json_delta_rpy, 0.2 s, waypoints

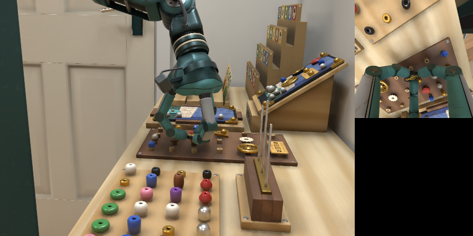R 205 -199 20, 0 0 -100, 2 100 0, 20, tips 0 -18 136, 16 9 136, -16 9 136. Base. Camera -111 -777 248, 42 86 -27, 90 -44 2

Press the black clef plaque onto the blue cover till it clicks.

{"arm": {"position": {"x": 41.5, "y": 63.3, "z": 12.5}, "rotation": {"roll": 0.0, "pitch": 0.1, "yaw": 0.1}, "grip": 0.11, "thumb": {"thumb_x": 0.0, "thumb_y": 0.8, "thumb_z": -0.2}, "index": {"index_x": -2.4, "index_y": -1.6, "index_z": -0.9}, "middle": {"middle_x": 2.5, "middle_y": -1.1, "middle_z": 0.4}}}
